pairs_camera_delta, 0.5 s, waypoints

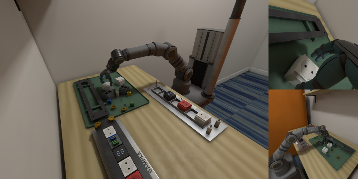R -178 -40 802, 3 84 55, -84 -28 47, 63, tips 12 2 104, 18 77 105, 3 77 105. Base. Camera 453, -3 -83 -55

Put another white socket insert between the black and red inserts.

position x=+0 y=+10 z=+8 rotation rx=+0.5 ry=+0.4 rz=-0.1 grip=-18 thumb thumb_x=+0 thumb_y=+10 thumb_z=+0 index index_x=+0 index_y=-8 index_z=+0 middle middle_x=+1 middle_y=-10 middle_z=+0 | base forward=+0 left=+0 turn_left=+0.0
